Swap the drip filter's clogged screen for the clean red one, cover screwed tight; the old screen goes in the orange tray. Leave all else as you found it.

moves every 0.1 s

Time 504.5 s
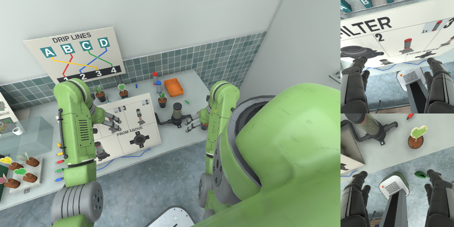C554 R539658346489599511599511504126t518426647i518574647m482574647r482426647e535629271 L426647340497599516599501513126t518574647i518426647m482426647r482574647e443617262

R500499499 L500499498t500499500i500501500m500501500r500499500
L501494494502498500500t500494500i500506500m500506500r500494500
L502486487505494500500t500488500i500512500m500512500r500488500
L503477480508490499500t500489500i500512500m500512500r500488500
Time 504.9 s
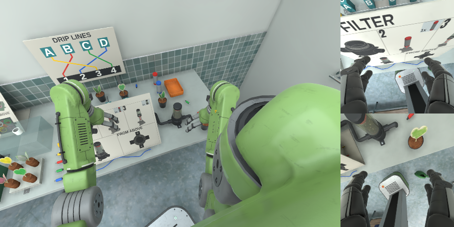C554 R540658346489599510599511504126t518426647i518574647m482574647r482426647e535629271 L427643337496598520598500519114t518565647i518435647m482435647r482565647e443618258

L504470474509488499500t500491500i500511500m500511500r500489500
L505466470511486499500t500494500i500511500m500511500r500489500
L506465469511486498500t500495500i500511500m500511500r500489500
L506466471511486497500t500495500i500511500m500511500r500489500
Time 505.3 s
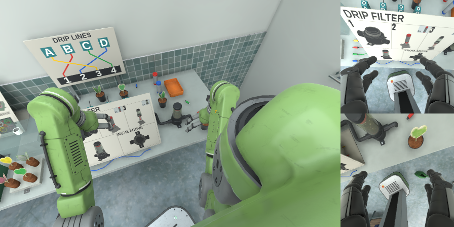C554 R540658347488599510599511504126t518426647i518574647m482574647r482426647e535629271 L429629326492593536592493538092t518556647i518448647m482448647r482552647e445621248

L505468473510487497500t500493500i500511500m500511500r500489500
L504474477508490497500t500492500i500511500m500511500r500489500
L503481483506492497500t500491500i500511500m500511500r500489500
L501488490504495498500t500491500i500505500m500505500r500495500
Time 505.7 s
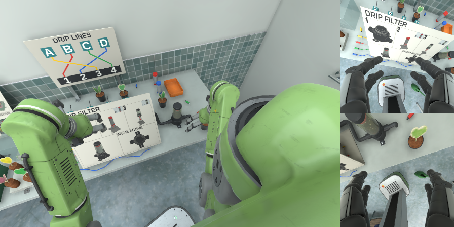C554 R539658347489599510599511504126t518426647i518574647m482574647r482426647e535629272 L430618317490588546585483550069t518547647i518461647m482461647r482539647e447621239

Lt500491500i500504500m500504500r500496500
Lt500492500
Lt500498500i500508499m500508499r500492499
Lt500488498i500522495m500522495r500478495
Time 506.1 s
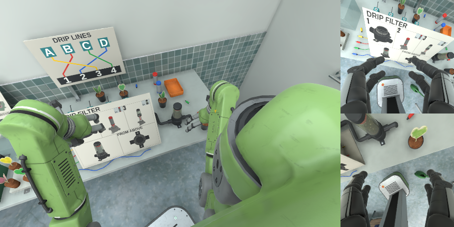C554 R539658347489599510599511504126t518426647i518574647m482574647r482426647e535629271 L430618317490588546585483550056t518539647i518467646m482467646r482533646e447621239

R500499498 Lt500496499i500504499m500504499r500496499
Lt500499500i500494501m500494501r500506501
L501499497
hold
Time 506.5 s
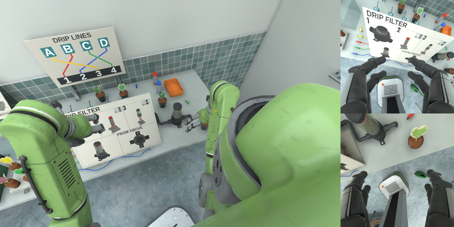C554 R539658347489599511599511504126t518426647i518574647m482574647r482426647e535629271 L431618317490588546585483550053t518535647i518466647m482466647r482534647e447621239

L500499498i500497500m500497500r500503500
hold
hold
B501500499
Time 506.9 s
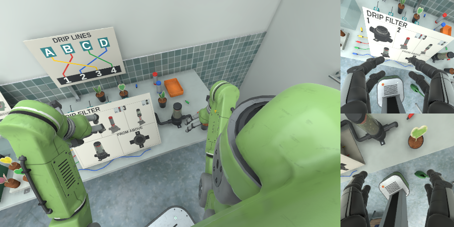C554 R539658347489599510599511504126t518426647i518574647m482574647r482426647e535629271 L430618317490588546585483550055t518536647i518464646m482464646r482536646e447621238

B505497491
B512493477
B520488462
B527483450
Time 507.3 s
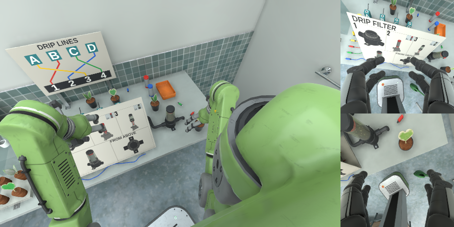C554 R539658348489599511599511504126t518426647i518574647m482574647r482426647e534629272 L430617317490588547585483550055t518536647i518464646m482464646r482536646e447621238

B532479440
B536477433
B538476430
B537476430
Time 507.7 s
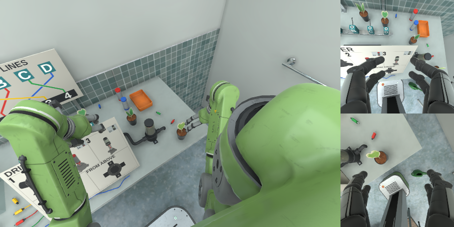C554 R540658346489599510599511504126t518426647i518574647m482574647r482426647e535629269 L431618317490588546585483550055t518536647i518464646m482464646r482536646e448621234

B534477434
B531479441
B526483451
B519488463
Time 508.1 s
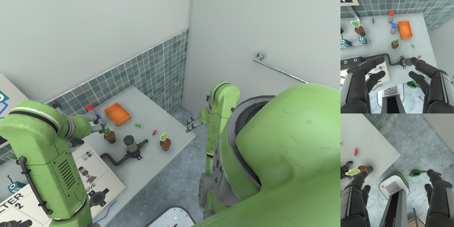C554 R540658346488599510599511504126t518426647i518574647m482574647r482426647e534629269 L431618316490588546585483550055t518536647i518464646m482464646r482536646e447620235

B512493478
hold
hold
hold
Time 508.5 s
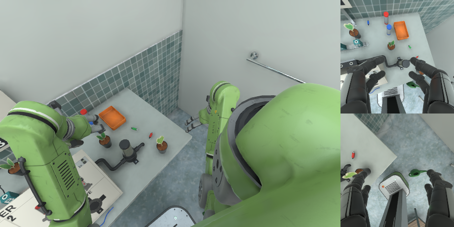C554 R539658346489599511599511504126t518426647i518574647m482574647r482426647e535629271 L431618316490588546585483550055t518536647i518464646m482464646r482536646e447621238

hold
hold
hold
hold
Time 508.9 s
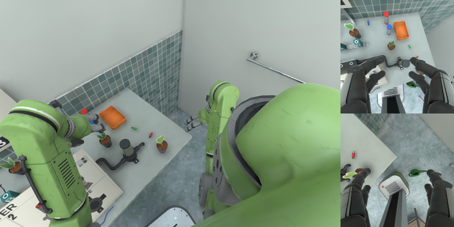C554 R539658347489599510599511504126t518426647i518574647m482574647r482426647e535629271 L430618317490588546585483550055t518536647i518464646m482464646r482536646e447621238

hold
hold
L505508501496503500500
L511519507491507500500
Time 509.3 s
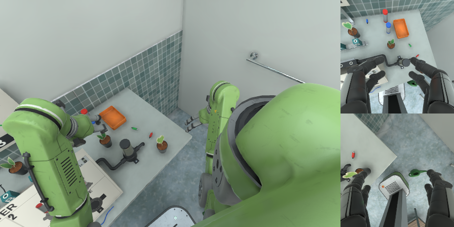C554 R539658347489599511599511504126t518426647i518574647m482574647r482426647e535629272 L432621318492590542587485548055t518536647i518464646m482464646r482536646e448620239

L515529513487510500500
L519535516485512500500
R500500500 L521537517484513500500
L521537516484513500500
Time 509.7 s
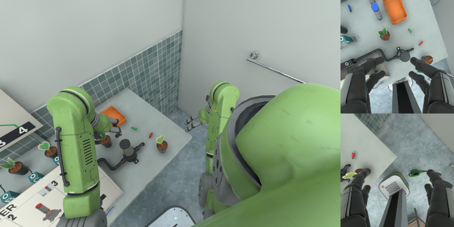C554 R539658347489599510599511504126t518426647i518574647m482574647r482426647e535629271 L440636324497598520594496534055t518536647i518464646m482464646r482536646e449617245

L520536515485513500500
L518533513487512499500
L515526510490509499500
L510517507494506499500
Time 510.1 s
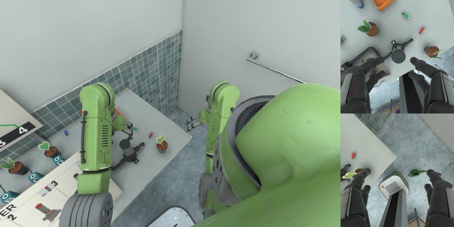C554 R539658347489599511599511504126t518426647i518574647m482574647r482426647e535629271 L448650330500600501598500519055t518536647i518464646m482464646r482536646e451615256

L505508503497504500500
hold
Le499479491
Le499479491
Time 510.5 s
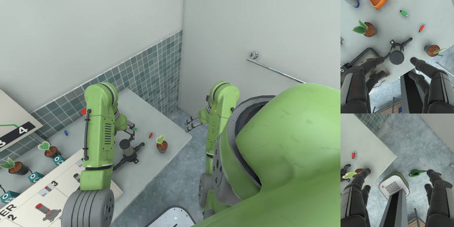C554 R539658346489599511599511504126t518426647i518574647m482574647r482426647e535629271 L449651330500600500599501517055t518536647i518464646m482464646r482536646e452614258

hold
hold
Le499479492
Le499479492
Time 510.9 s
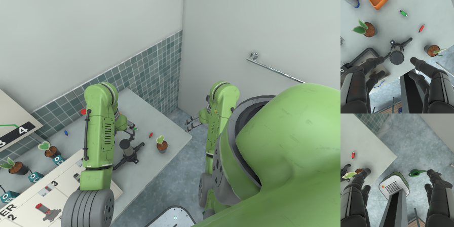C554 R539658347489599510599511504126t518426647i518574647m482574647r482426647e535629271 L449651330500600500599500517055t518536647i518464646m482464646r482536646e452614258

hold
L499499499
hold
hold
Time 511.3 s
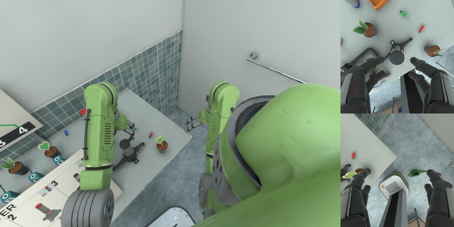C554 R539658347489599510599511504126t518426647i518574647m482574647r482426647e535629271 L448651330500600500599500517055t518536647i518464646m482464646r482536646e452614258

Le499479492
Le499479492
hold
hold
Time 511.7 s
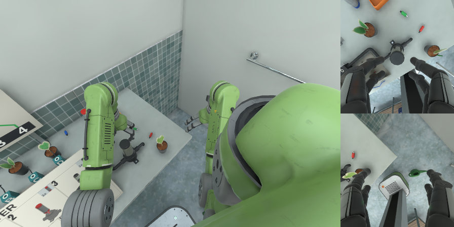C554 R539658347489599510599511504126t518426647i518574647m482574647r482426647e535629271 L448651330500600500599500517055t518536647i518464646m482464646r482536646e452614258

L500511498501500499500t500498500i500503500m500503500r500497500
L500524498t500491498i500513498m500513498r500487498e499513495
L499530498t500497500i500503500m500503500r500497500e500512494
L500531498t500490499i500513498m500513498r500487498e500511493
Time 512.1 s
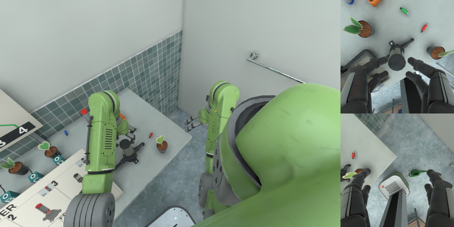C554 R539658347489599511599511504126t518426647i518574647m482574647r482426647e535629271 L448661330500600500599500517043t518530646i518471646m482471646r482529646e451618256

L500528498t500500501i500500501m500500501r500500501e500512494
L500520499t500495501i500503501m500503501r500497501
L500511499t500496501i500497501m500498501r500502501
Lt500495500
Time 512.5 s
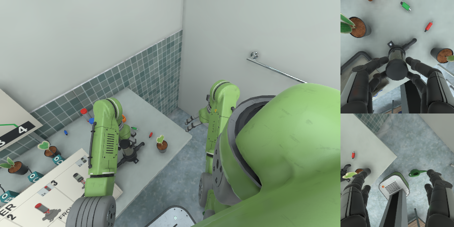C554 R539657347489599511599511504126t518426647i518574647m482574647r482426647e535628271 L449668331500600500599499517035t518524647i518473647m482472647r482527647e452621255

Lt500497500i500501500m500502500r500499500
Lt500491497i500515496m500515496r500486496
Lt500488495i500520494m500521494r500480494
Lt500487495i500520494m500522493r500480494
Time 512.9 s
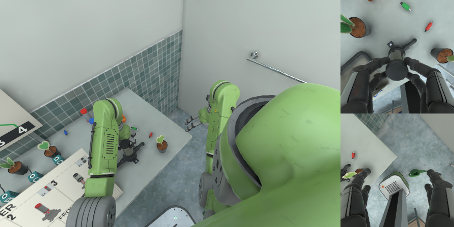C554 R539657347489599510599511504126t518426647i518574647m482574647r482426647e535628271 L448668330500600500599500517029t519522646i518477646m482475646r482524646e452622254

Lt500485494i500522492m500525491r500477492
Lt500483493i500524490m500528489r500474489
Lt500481492i500526489m500529488r500472488
Lt499479491i500529487m500533486r500468486
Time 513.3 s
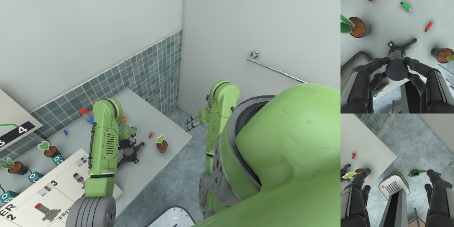C554 R539657347489599510599511504126t518426647i518574647m482574647r482426647e535628271 L448668330500600500599500517027t519521645i518478645m482475646r482523646e452622254

Lt499477490i500533485m500536483r500465484
L501498499t499476489i500534483m500537482r500464482
hold
Lr500464483
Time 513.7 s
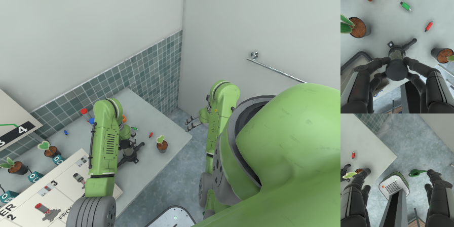C554 R539657347489599510599511504126t518426647i518574647m482574647r482426647e535628271 L449668330500600500599500517026t519520645i518478645m482475646r482523645e452621254

hold
hold
R489497506502498498500t500505500i500495500m500495500r500505500e499497502 L500498499500488500500
R477495515504495497500t500511500i500489500m500489500r500511500e498496507 L500497499500474500500
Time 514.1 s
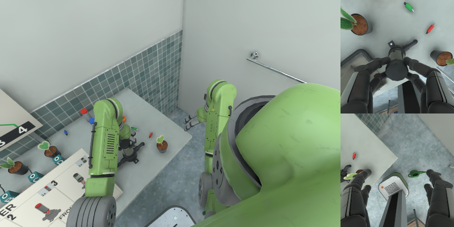C554 R536657349490599512599509507125t518429647i518571647m482571647r482429647e535628271 L448669330500600500596500528026t519520645i518478645m482475646r482523646e452622255

R467493522506493496500t500511500i500489500m500489500r500511500e497497511 L500497498501460500500e500501501
R460492526508492496500t500509499i500489499m500489499r500511499e495496513 L499497498501450500500
R457490527510492497500t500507500i500489500m500489500r500511500e494497514 L499498498500445500500e500502501
R457490527512492498500t500506500i500489500m500489500r500511500 L500497498500445500500
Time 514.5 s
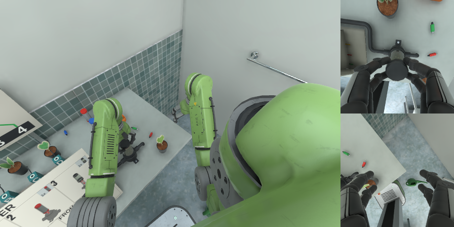C554 R519654361494597522598501519098t518442647i518556647m482556647r482444647e533626277 L448668330500600500551500586026t519520645i518478645m482475646r482523646e452623254

R457490528513492499500t500506500i500488500m500488500r500512500 L500497498500445500500
R457491528513492501500t500506500i500489500m500489500r500511500 L500497498500444500500
R458491528513493502500t500507500i500489500m500489500r500511500 L500497497500445500500
R459491527513493504500t500508500i500488500m500488500r500512500 L500497497500445500500
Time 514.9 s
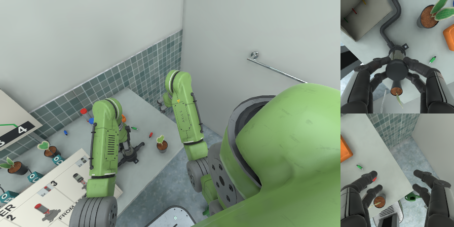C554 R501650374491592539596497529077t518450647i518542647m482542647r482458647e529628284 L448668330500600500471500596026t519520645i518478645m482476646r482523646e452625255

R459491526514492505500t500509500i500489500m500489500r500511500 L500498497500445500500
R462491525513493506500t500509500i500495500m500495500r500505500 L501498497500445500500
R470492519510494506500t500509500i500496500m500496500r500504500 L501497497500445500500
R479494513508496505500t500510500 L501497498500445500500
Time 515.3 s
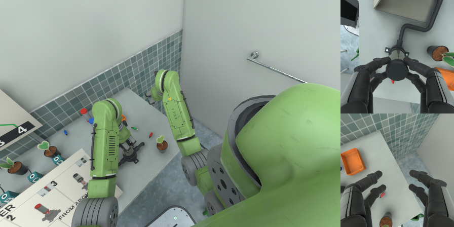C554 R486647385480584551592499538057t518461647i518535647m482535647r482466647e525630289 L449668329500600500409500542026t519520645i518478645m482476646r482523646e452628255

R489496506505498504500t500508499i500485497m500485497r500515497 L501498498499445500500
Rt500501500i500499500m500499500r500501500 L501498498499445500500t499478490i501534484m501537482r501464482
Rt500501500 L501497498500445500500
L501497498500445500500
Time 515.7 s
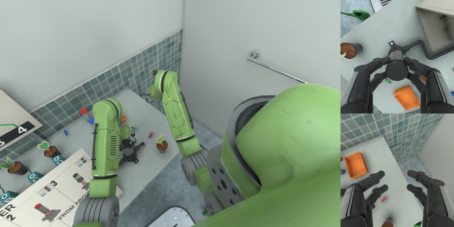C554 R484647386477582553592500539050t518466647i518531647m482531647r482469647e524631290 L449668329500600500408500461026t519520645i518478645m482476646r482523646e452629256

L501498498500445499500
L501498498500445500500
L501497498499446500500
L501498499500445499500t499483493i501526489m501529488r501472488
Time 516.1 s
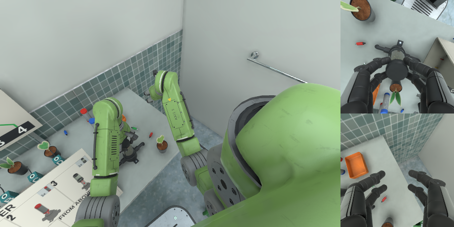C554 R484647386477582553592500539050t518467647i518533647m482533647r482467647e525631289 L449668329500600500467500406026t519520645i518478645m482476646r482523646e452631256

L501498499500445499500t500494498i500510497m500511497r500490497
L501497499500447500500t500501500i500499500m500499500r500500501
L501498499500457500500t500501500i500499500m500499500r500501500
L501498499500471500500t500501500i500499500m500499500r500501500
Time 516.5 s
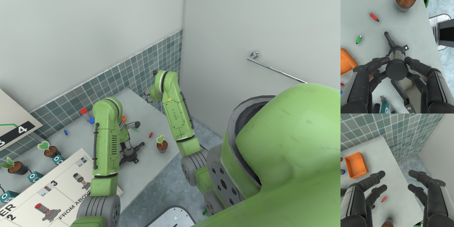C554 R484647386477582553592500539050t518467647i518533647m482533647r482467647e525631290 L449667330500600500536500407031t519522646i518476646m482473646r482525646e452632257

L500499499500495500500t500502500i500499500m500499500r500502500
L500499498500518500500t500506500i500495500m500495500r500505500
L500499498500537500500t499508500i500494500m500494500r500506500
L499499498500550500500
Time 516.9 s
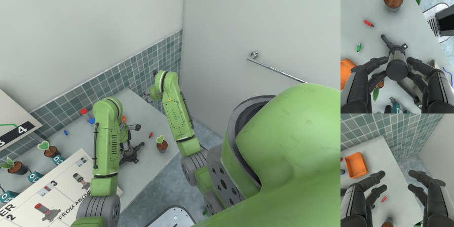C554 R484647386477582553592500539050t518467647i518533647m482533647r482467647e524631290 L449667330500600500502500400042t519529646i518471646m482468646r482531647e452631257

L499499498500554500500m500499500r500502500
L499500498500555500500m500501500
L499499499501555500500r500499500
L499499499501555500500
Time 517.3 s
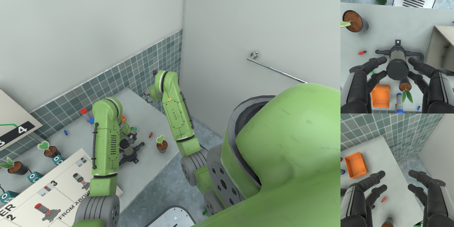C554 R484647386477582553592500539050t518467647i518533647m482533647r482467647e524631290 L449667330500600500427501431046t519531646i518469646m482468646r482531647e452630257

L500499498500555500500
L500500498500554500500
L499499499500554500500
L499499499500555500500
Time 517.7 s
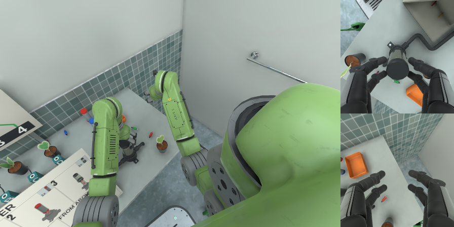C554 R484647387477582553592500539050t518467647i518533647m482533647r482467647e524631290 L449667330500600500400500508046t519531646i518469646m482468646r482531647e452628256

L500499498501555500500
L500499498501555500500
L500499498500555500500
L500499499500554500500
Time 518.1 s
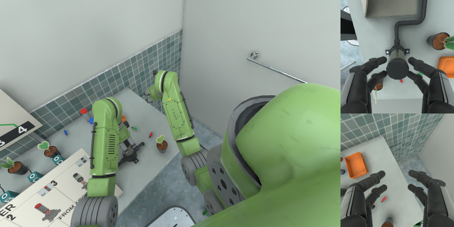C554 R484647387477582553592500539050t518467647i518533647m482533647r482467647e524631290 L449667330500600500439500579046t519531646i518469646m482469646r482531647e452626256

L500500499501555500500
L500499499501555500500
L500499498500555500500
L499499498500555500500
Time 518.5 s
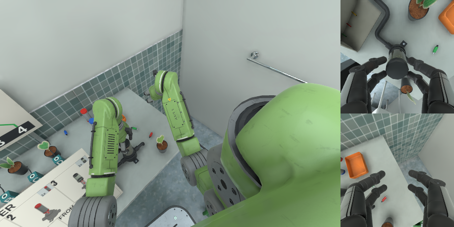C554 R484647387477582553592500539050t518467647i518533647m482533647r482467647e524631290 L449667330500600500518500598046t519531646i518469646m482469646r482531647e452623255

L500499498501554500500
L500499499501554500500
L500499499500555500500
L499499498500553500500t500498500i500502500m500503500r500497500
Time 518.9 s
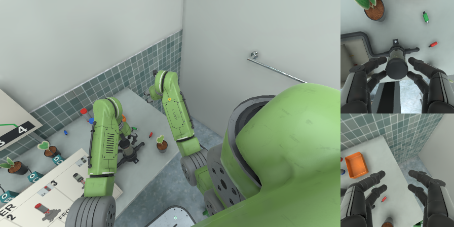C554 R484647387477582553592500539050t518467647i518533647m482533647r482467647e524631290 L449667330500600500585500553046t519531646i518469646m482469646r482531647e452620254

L500499498501543500500t500493500i500508500m500508500r500492500
L500500498501530500500t500495500i500504500m500505500r500496500
L500499499500517500500t500493499i500510498m500511498r500489498
Lt500486495i500523492m500522492r500478492
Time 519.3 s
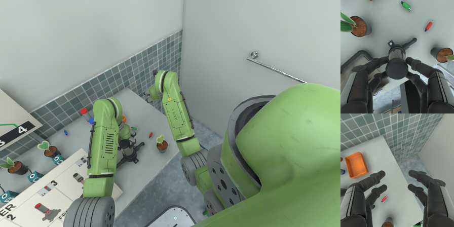C554 R484647387477582553592500539050t518467647i518533647m482533647r482467647e524631290 L449667330500600500599500517034t519525646i518474646m482476646r482524646e452619254

Lt500483494i500527490m500525490r500474490
Lt500483494i500528489m500525490r500474489
Lr500475490
Lt499481493i500530487m500527488r500472488
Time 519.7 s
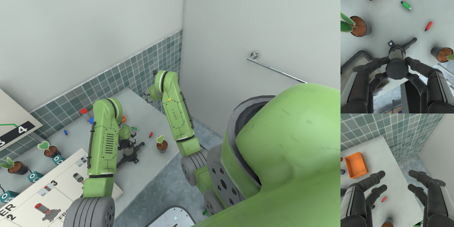C554 R484647387477582553592500539050t518467647i518533647m482533647r482467647e524631290 L449667330500600500599500517031t519523645i518476646m482478645r482522645e452619254

Lt499479491i500534485m500531486r500469485
R501499498 Lt499478490i500535483m500532484r500467484
hold
Lt499478491m500532485
